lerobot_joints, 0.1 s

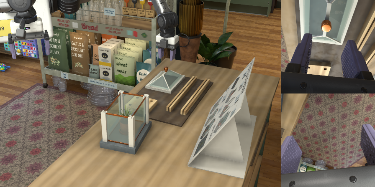R joints 102 8 -86 82 -79 97 -104, 515 50 390, 0 0 -100, 0 -100 0, 94. L joints 50 120 -92 111 97 -49 -57, 149 659 153, 0 0 -100, 70 71 0, 48. Torso joints 596. Base. Camera 1707 65 840, -85 25 -47, 29 96 -1
{"right_j1.pos": 102.4, "right_j2.pos": 7.9, "right_j3.pos": -86.1, "right_j4.pos": 82.5, "right_j5.pos": -78.6, "right_j6.pos": 97.0, "right_j7.pos": -104.2, "right_grip.pos": 100, "left_j1.pos": 50.2, "left_j2.pos": 120.4, "left_j3.pos": -92.2, "left_j4.pos": 110.9, "left_j5.pos": 97.2, "left_j6.pos": -48.6, "left_j7.pos": -57.0, "left_grip.pos": 51, "t1.pos": 596.1, "forward.pos": 0.0, "left.pos": 0.0, "turn_left.pos": 0.0}

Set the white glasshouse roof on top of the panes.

{"right_j1.pos": 102.4, "right_j2.pos": 7.9, "right_j3.pos": -86.1, "right_j4.pos": 82.5, "right_j5.pos": -78.6, "right_j6.pos": 97.0, "right_j7.pos": -104.2, "right_grip.pos": 100, "left_j1.pos": 50.2, "left_j2.pos": 119.6, "left_j3.pos": -94.3, "left_j4.pos": 109.5, "left_j5.pos": 97.1, "left_j6.pos": -46.8, "left_j7.pos": -57.6, "left_grip.pos": 51, "t1.pos": 596.2, "forward.pos": -0.1, "left.pos": 0.0, "turn_left.pos": 0.0}
